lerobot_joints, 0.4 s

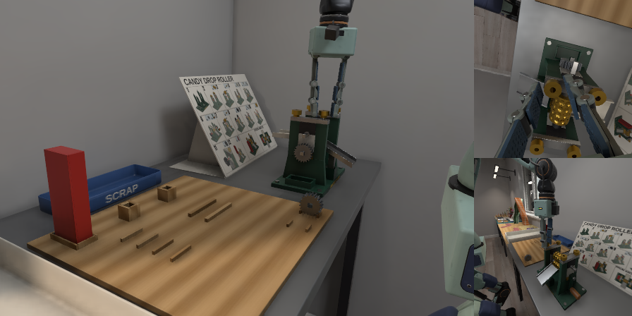R joints 0 18 -47 109 15 60 -172, 366 -272 209, 1 0 -100, 88 48 1, 36. Torso joints 326. Base. Camera 150 548 312, 47 -84 -28, -87 -49 3
{"j1.pos": -0.2, "j2.pos": 17.8, "j3.pos": -46.5, "j4.pos": 108.5, "j5.pos": 15.2, "j6.pos": 59.7, "j7.pos": -171.5, "grip.pos": 26, "t1.pos": 326.0, "forward.pos": 0.0, "left.pos": 0.0, "turn_left.pos": 0.0}

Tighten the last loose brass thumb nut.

{"j1.pos": -0.2, "j2.pos": 17.9, "j3.pos": -46.5, "j4.pos": 108.5, "j5.pos": 15.2, "j6.pos": 59.8, "j7.pos": -171.6, "grip.pos": 9, "t1.pos": 325.9, "forward.pos": -0.1, "left.pos": -0.1, "turn_left.pos": 0.0}
